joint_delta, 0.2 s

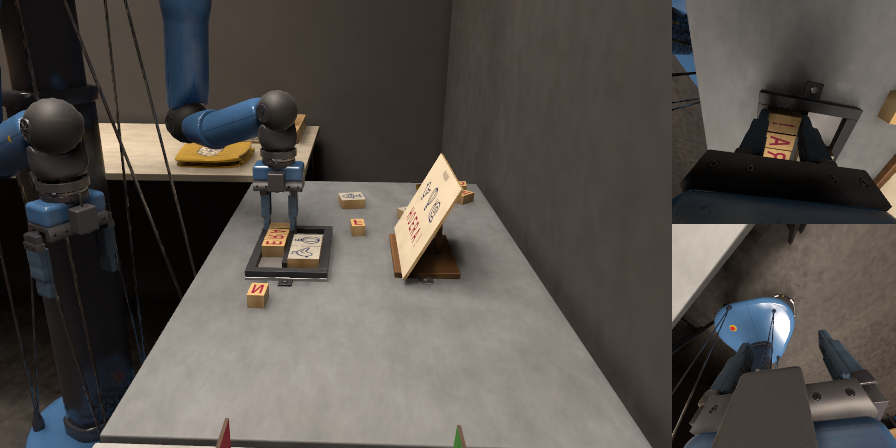R joints 8 -28 137 0 -109 -8, 255 -240 62, 0 0 -100, 0 -100 0, 94. L joints -13 -15 123 0 -108 -48, 332 157 35, 0 0 -100, 87 49 0, 41. Torso joints 692. Base. Camera 984 -697 439, -49 80 -35, 85 52 1

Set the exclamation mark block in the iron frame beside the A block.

R499501499500500501500 L500499495500506500489 B500500500
